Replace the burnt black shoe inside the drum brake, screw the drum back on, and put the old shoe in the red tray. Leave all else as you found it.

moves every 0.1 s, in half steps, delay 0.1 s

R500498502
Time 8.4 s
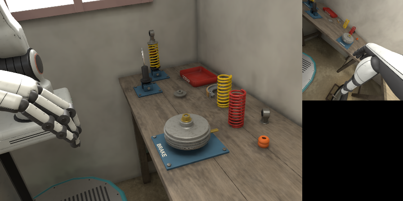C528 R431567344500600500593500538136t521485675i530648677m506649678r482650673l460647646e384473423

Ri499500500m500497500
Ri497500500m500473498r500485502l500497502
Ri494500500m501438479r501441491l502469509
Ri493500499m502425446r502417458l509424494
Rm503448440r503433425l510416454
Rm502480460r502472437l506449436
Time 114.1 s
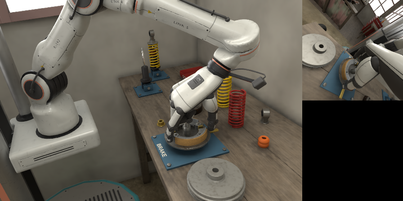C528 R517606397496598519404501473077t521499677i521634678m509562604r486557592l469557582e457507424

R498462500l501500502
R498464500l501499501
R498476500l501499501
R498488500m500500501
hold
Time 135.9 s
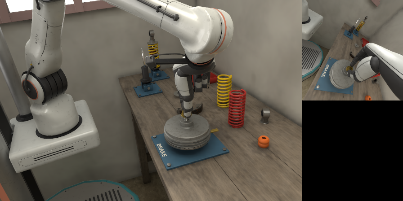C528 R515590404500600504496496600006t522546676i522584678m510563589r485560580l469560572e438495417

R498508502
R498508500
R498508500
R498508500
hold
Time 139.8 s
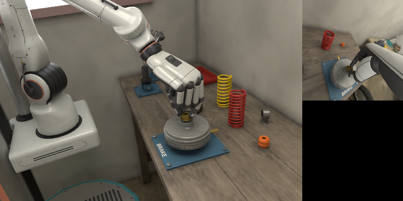C528 R516593404504600499581496441006t521547676i522584678m510563589r486561579l469560572e394483441

R502502500498536502500
R502502500498556502500
R502500500498576502500
R502500498498588502500
R502502498498594502500
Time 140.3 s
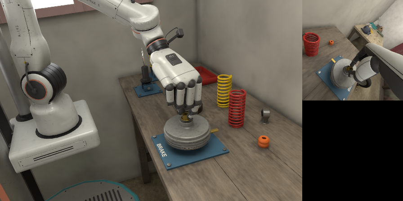C528 R515593404502600498546497411006t521547676i522584678m510563589r486561579l469560572e403483440

R502500498498598504500
R502500498498602504500
R502502498498606504500
R500500498500608504500
R500500498500608504500
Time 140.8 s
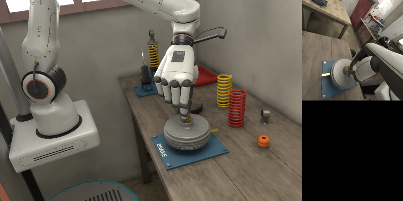C528 R515593404500600497456497410006t521546676i522584678m510563589r486561579l469560572e431489439

R500502498500604504500
R500502498500606502500
R500500498502606502500
R498500498502606500500t505515495
R498502498502606500500
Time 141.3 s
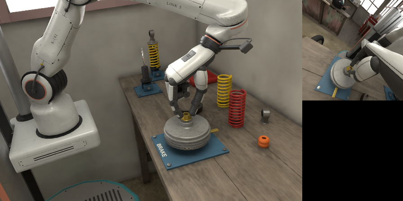C528 R515593404496600499401496490006t521547676i522585678m510563589r486561579l469560572e453502430

R498500500502582500500
R498498498502540500500
R498500498502510500500t503514496
R498500500
hold
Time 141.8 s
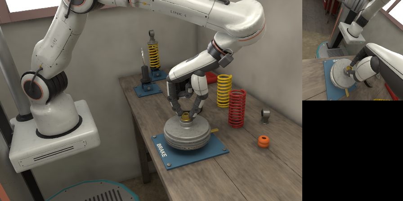C528 R515593404496600502411495546006t523548676i522585678m510563589r486561579l469560572e455505422

R498498500500500500500
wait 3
R498500500t501508498i501492498
R498502498500498498500t500501500i500499500
Rt500499500i500501500
Rt500498500i500501500
